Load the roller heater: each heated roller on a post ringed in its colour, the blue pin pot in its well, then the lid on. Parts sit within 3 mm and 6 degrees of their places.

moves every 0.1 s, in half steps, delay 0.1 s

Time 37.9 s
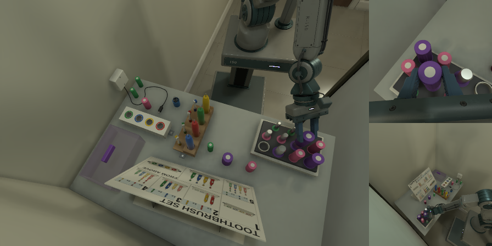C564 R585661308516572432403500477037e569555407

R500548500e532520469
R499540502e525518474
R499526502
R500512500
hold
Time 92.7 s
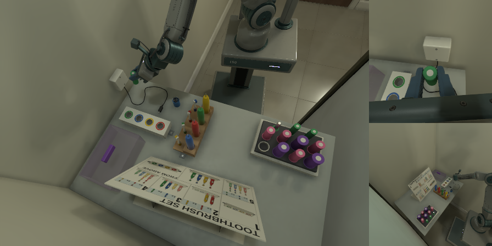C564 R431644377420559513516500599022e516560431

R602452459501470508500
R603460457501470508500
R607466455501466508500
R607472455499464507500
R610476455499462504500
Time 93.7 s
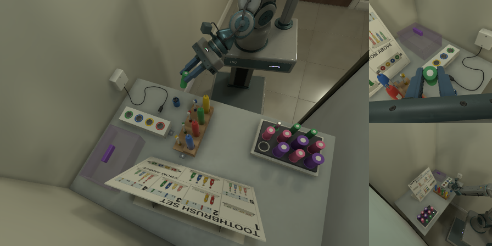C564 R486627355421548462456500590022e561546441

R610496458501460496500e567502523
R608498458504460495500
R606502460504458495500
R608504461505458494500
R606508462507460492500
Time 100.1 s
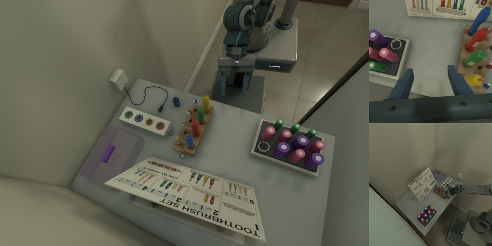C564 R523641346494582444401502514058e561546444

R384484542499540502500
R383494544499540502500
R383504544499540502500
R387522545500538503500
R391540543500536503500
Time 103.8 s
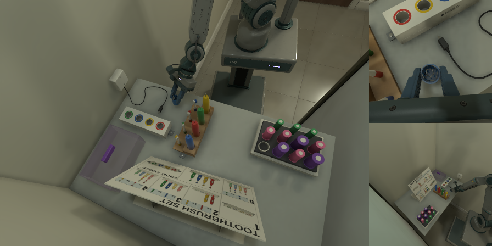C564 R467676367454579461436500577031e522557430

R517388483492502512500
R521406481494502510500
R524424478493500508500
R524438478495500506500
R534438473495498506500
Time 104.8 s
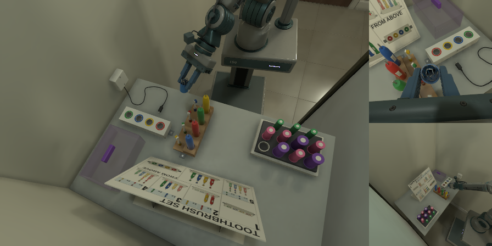C564 R484636354444568453435500576031e558546441

R593482435497488500500
R594494434500486500500
R597502433501484498500
R597508433501482498500
R599514435503480497500
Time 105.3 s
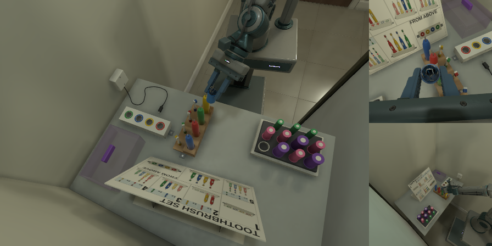C564 R509631337449567446427499569031e560546440

R597520436505478494500
R597526436507478492500
R596532438508478494500
R594540441510478495500
R591550444511476494500
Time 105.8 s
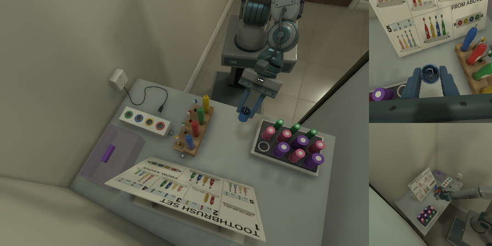C564 R533637321462572441416500554031e558548429

R581562449511476494500
R567578460511476494500
R552584471511478494500
R529572485510484495500
R512548495505490497500
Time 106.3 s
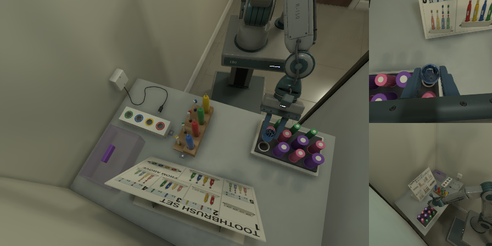C564 R553654309478579443407500536031e555554410

R503522500
hold
hold
hold
hold
R499510502
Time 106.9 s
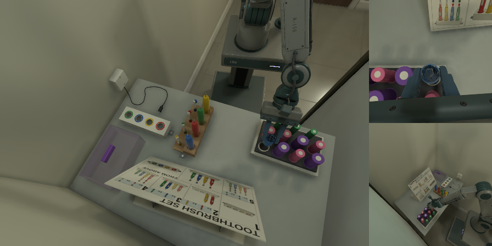C564 R554661308481581444405500532031e554556406

R499522502
R499538502e498512477
R502546501e501516472
R499544502e504516471
R502536501e507514477
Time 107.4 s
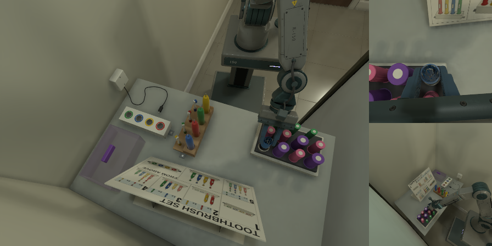C564 R554669308481581444405500532031e554558402

R500526500e504510483
R500520500
R500514500
R499510502
R499506502
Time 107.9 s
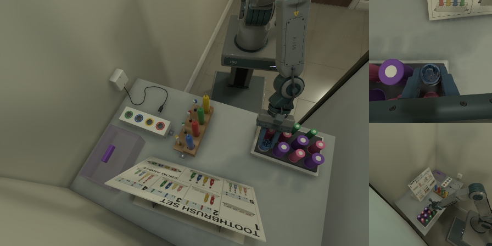C564 R554674308481581444405500532031e555561397

hold
hold
R500502500503500500510
R500502500503500500507
hold
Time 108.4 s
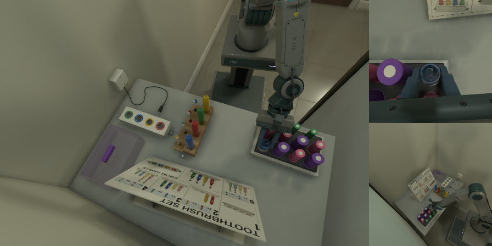C564 R554675308481581445405500532041e555561397

hold
R500496500
R500482500
R500460500
R497426500496500502500
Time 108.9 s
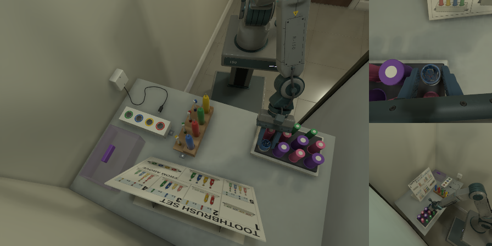C564 R554673308481581445405500532038e555561398

R491400498493500502500
R470390495486500504500
R446398493479500506500
R419418493477502509500
R400438493478502507504
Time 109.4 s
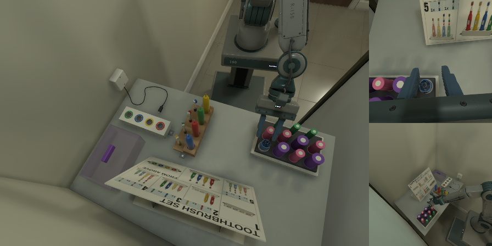C564 R546649307478574436405500532038e554553413

R387456493482502506500
R383468494485502505500
R383476494488502505500
R382484496492502503500
R379490496
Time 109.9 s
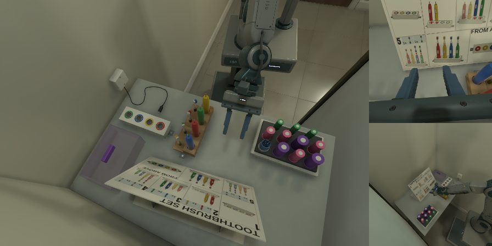C564 R518639306473563427406500534042e550552418

R382494496497502500500
R383498494
R380500495
R382502496502502501500
R384504497503502500500
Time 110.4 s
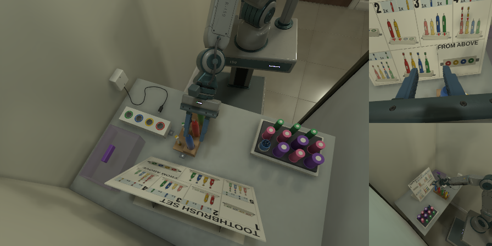C564 R487638305472562426406500535042e534556417

R385504496504502498500
R381504497504502498500
R382504499504502498500e454538468
R382506499504502498500e447544470
R381506497504502498500e447550467
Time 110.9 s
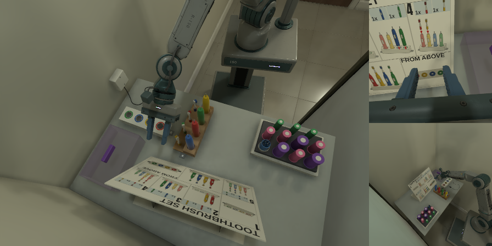C564 R457639304472565429407500537042e524564409

R382506496503502500500e445558466
R384510497503502500500e441564467
R384514497e435574471
R386522497500502500500e431586472
R388532498e430600474
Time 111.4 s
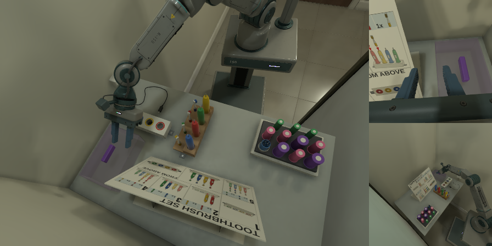C564 R427642303472568432407500538042e509580400

R399548497e432608478
R415562498499502502500e438608483
R446562498
R474546499
R493522499
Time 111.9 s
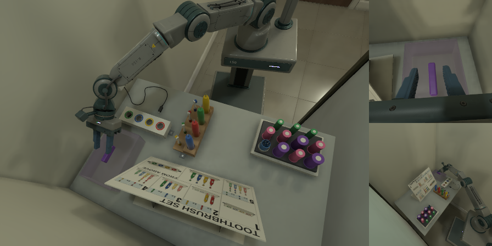C564 R406656303471568432408500539042e493605395

R498508499
hold
hold
hold
hold
R500508497
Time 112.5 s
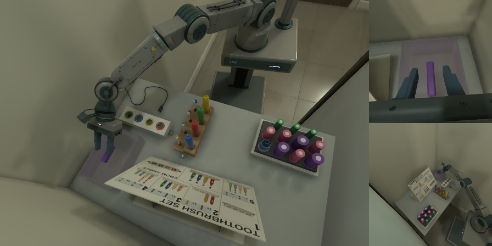C564 R405657303471567432408500539042e492608395

R498518496
R498534493
R498540496
R500538497
R500528500
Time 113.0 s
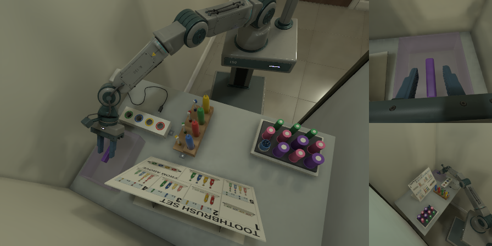C564 R405664302471567432408500539042e492611394

R500514500
hold
hold
R500500500500500500466
hold
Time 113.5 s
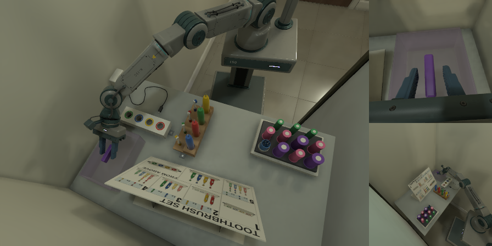C564 R405667302471567432408500539042e491613393

hold
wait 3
R500498500
R500486500
R502470501
R506440511498492499500
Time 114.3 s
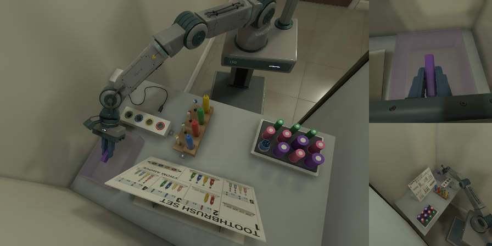C564 R405666302471567432408500539016e491613393

R513418522497484500500
R520406541499480502500
R528408556500478500500
R535414570500476500500e505418562
R537422577500474500500e506422569
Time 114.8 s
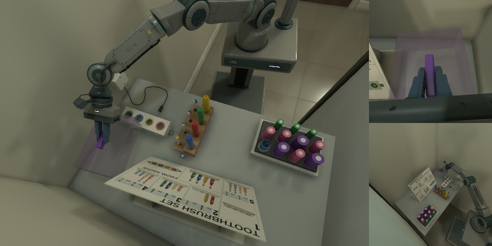C564 R410646311481567428403500525016e493599400

R547426577500472500500
R559428572498470499500
R574434561498470499500
R586440550500470500500
R600446534501470498500
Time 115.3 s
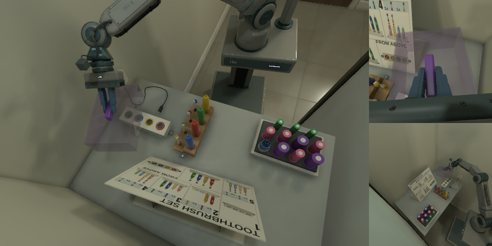C564 R424628329499567425400500501016e497580417

R609452520501470498500
R614460509500470500500
R616468500500470500500
R619474494500470500500e542464518
R618476489501470498500
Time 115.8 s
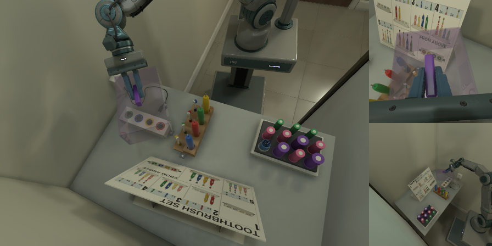C564 R453618332518567428403500475016e511565424

R618480489501470498500
R620482487498470499500
R618488486498470499500
R617488487500472500500
R617494484500472500500
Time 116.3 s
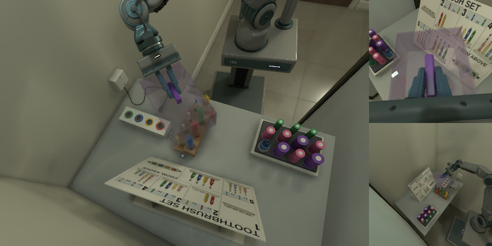C564 R483614329537567435413500451016e522558426

R618496483500472500500
R616500482500472500500
R615504480500474500500
R615510480501476498500
R612514480501476498500e517496493
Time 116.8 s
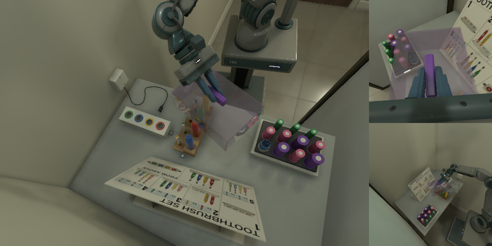C564 R513614324551567446427500432016e531554426

R612520480500476500500
R609526481498478499500
R608530479498478499500
R605536480500480500500
R605540480500480500500
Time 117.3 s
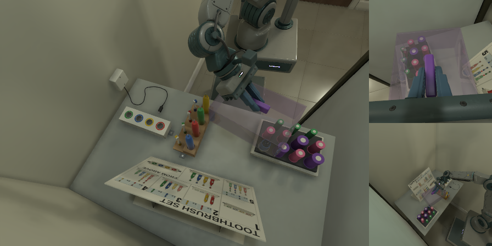C564 R541621319561567457442500418016e535554422

R605542480500482500500
R602544480500484500500
R599546480500486500500
R594544480500486500500e496520459
R582542481500488500500e496520459
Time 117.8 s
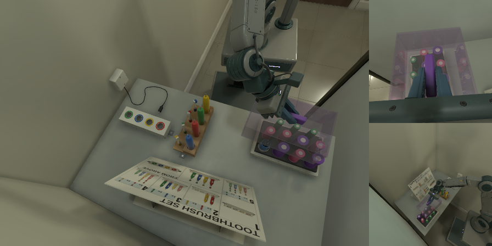C564 R568632313566567467455500411016e537557413

R559532487
R538520493500496500500
R518508497
hold
hold
